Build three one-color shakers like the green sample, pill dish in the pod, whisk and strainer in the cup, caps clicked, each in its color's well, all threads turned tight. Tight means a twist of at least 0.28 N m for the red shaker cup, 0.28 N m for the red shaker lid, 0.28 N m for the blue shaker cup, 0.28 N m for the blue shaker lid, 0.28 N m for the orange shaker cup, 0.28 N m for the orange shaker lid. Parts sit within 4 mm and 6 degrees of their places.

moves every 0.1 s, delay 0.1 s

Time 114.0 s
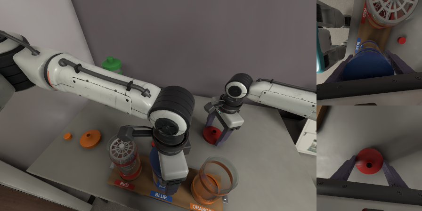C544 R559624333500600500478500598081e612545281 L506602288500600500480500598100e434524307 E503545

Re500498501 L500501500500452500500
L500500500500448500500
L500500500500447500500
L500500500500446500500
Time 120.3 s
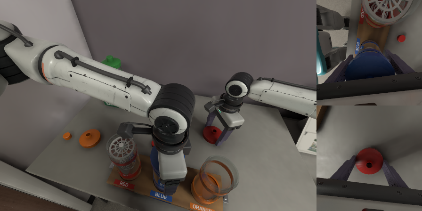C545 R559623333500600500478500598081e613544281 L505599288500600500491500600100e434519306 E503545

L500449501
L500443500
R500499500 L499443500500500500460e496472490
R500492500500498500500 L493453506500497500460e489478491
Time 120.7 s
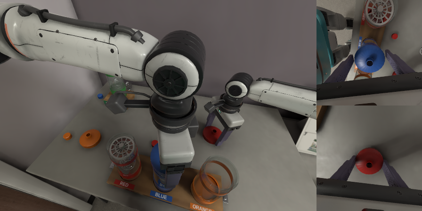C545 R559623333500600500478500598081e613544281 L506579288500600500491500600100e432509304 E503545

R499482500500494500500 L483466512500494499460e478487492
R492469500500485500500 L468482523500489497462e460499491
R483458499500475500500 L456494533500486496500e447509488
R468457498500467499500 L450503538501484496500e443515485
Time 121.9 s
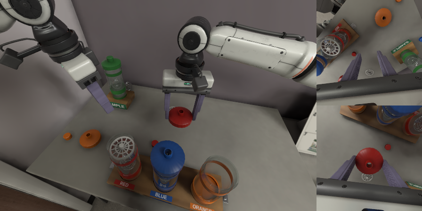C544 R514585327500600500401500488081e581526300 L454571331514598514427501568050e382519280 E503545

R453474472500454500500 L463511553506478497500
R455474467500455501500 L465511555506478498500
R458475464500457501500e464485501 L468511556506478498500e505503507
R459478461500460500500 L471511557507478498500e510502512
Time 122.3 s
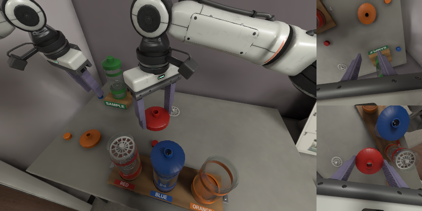C544 R496574316500600500426500432081e568522301 L439576351513596524410501544050e381522280 E503545

R460483461499464500500 L472510559507479499500e514503515
R466495467499471500500 L473513559506481499500
R475508476499479500500 L474515559506482500500
R487515487500488501500 L476520556506484500500
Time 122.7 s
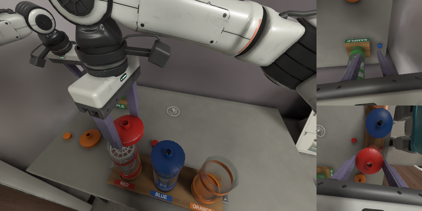C544 R477568298501600500476501403081e549518300 L424582379505593535401501511050e390525289 E503545

R496515496500496501500 L479526549506486501500
R500509500 L487536533505490501500
L496545516503494501500e511518508
L500549506e507520504
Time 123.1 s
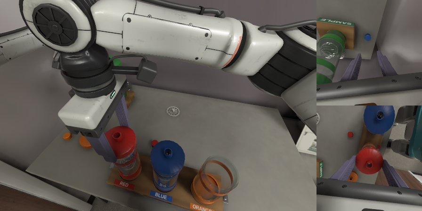C545 R475573296500600500483500402081e549520300 L416593395498591540400500494050e398530295 E503545

R500500500 L503547502502500500500e504519502
L503536501e503515501
L502522501e503511501
L501510500
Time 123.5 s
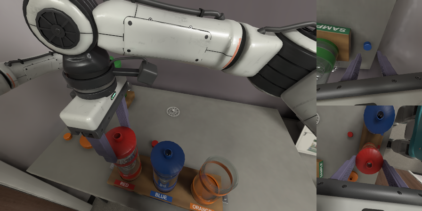C545 R475573296500600500482500402081e549521301 L416613397496591542400500491050e400539297 E503545

hold
hold
hold
hold
R500501500 L501507501
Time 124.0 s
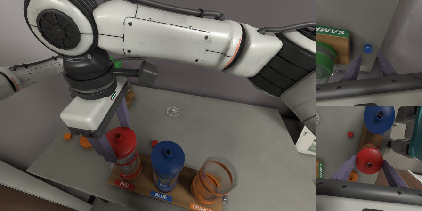C544 R475573296500600500482500402081e549521301 L416616397496591542400500492050e401540297 E503545

R501502500 L501514501
R501503500 L501517500
R500504500 L501513500500500500465
R500505500 L500507500
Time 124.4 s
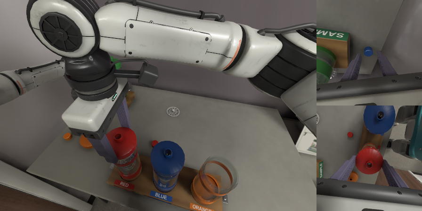C545 R476574296500600500482500402081e549521301 L416620397496591542400500492050e402543297 E503545

R500506500 L500503500
R500507500 L500501500
R500506500
R500503500
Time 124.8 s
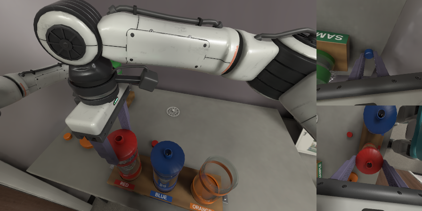C544 R475577296500600500482500402081e549523301 L416622397496591542400500492027e403544297 E503545

hold
hold
R500505500500512500500
R500508500500526500500
R500508500500541500500
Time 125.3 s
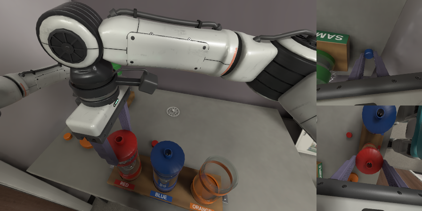C544 R475577296500600500476500403081e549523301 L416622397496591542400500492027e403544298 E503545

R500508500500552500500e503499500
R500508500500557500500e501495499
R500508500499558500500e502495499
R500508500499559500500
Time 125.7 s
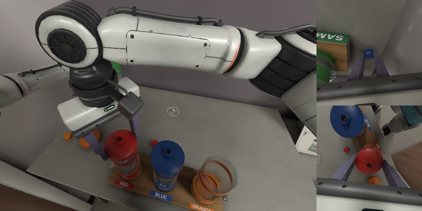C544 R475577296500600501412500452081e550519301 L416621397496591542400500492027e402543298 E503545

R500508500500559500500
R500508500500558500500
R500508500499558500500
R500508500499559501500e502496500
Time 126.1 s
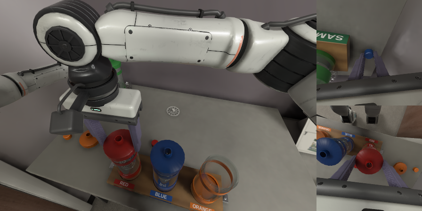C544 R475577296500600500407500537081e550518301 L416621397496591542400500492027e402543298 E503545

R500508500500559500500e502493499
R500508500500559500500e501494499
R500508500500559500500e501495499
R500509500500558500500e501495499
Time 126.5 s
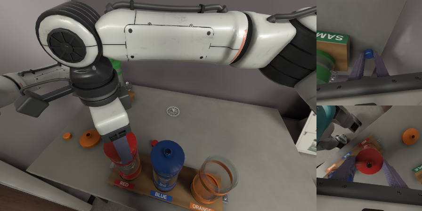C544 R475577296500600500469500595081e550514300 L416622397496591542400500492027e402543298 E503545

R500508500500558500500e502495499
R500508500500559500500e501493498
R500509500499559500500e501493498
R500509500499558500500e500493498
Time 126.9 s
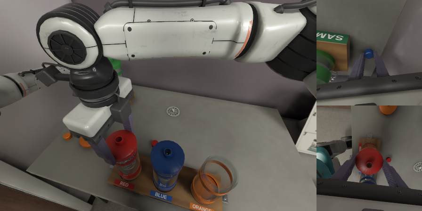C544 R475577296500600500544500590081e551511299 L416622397496591542400500492027e402544298 E503545

R500509500500558500500e500491497
R500509500500559500500e499492497
R500509500499559500500e499492497
R500509500499558500500e499490496
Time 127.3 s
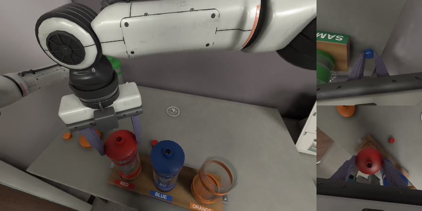C544 R475578296500600501597500524081e550506297 L416622397496591542400500492027e402543298 E503545

R500509500499558500500
R500509500500559500500
R500508500500557500500
R500506500500550500500e499489494
